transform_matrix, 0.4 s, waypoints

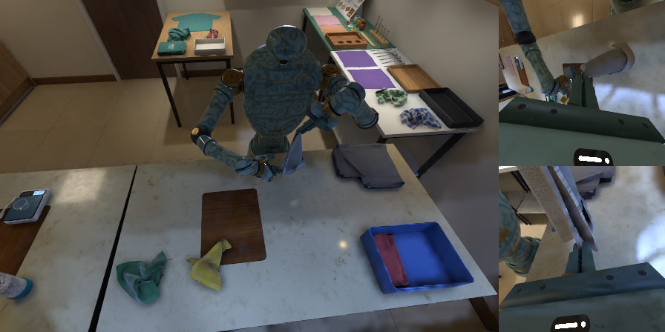R 503 -57 163, -26 77 -58, 95 32 0, 4. L 471 21 377, -19 -54 -82, 27 77 -58, 3. Base. Camera 1099 -236 981, -61 5 -79, 8 100 -1
right matrix: -0.182 0.948 -0.263 0.503 0.547 0.320 0.773 -0.057 0.817 -0.003 -0.577 0.163; gripper: 0.004
left matrix: -0.943 0.273 -0.190 0.471 0.333 0.771 -0.543 0.021 -0.002 -0.576 -0.818 0.377; gripper: 0.003
base: 0.000 0.000 0.000

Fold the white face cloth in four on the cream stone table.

right matrix: -0.173 0.951 -0.256 0.503 0.547 0.309 0.778 -0.059 0.819 -0.006 -0.574 0.165; gripper: 0.006
left matrix: -0.954 0.249 -0.167 0.471 0.299 0.784 -0.544 0.024 -0.005 -0.569 -0.822 0.377; gripper: 0.002
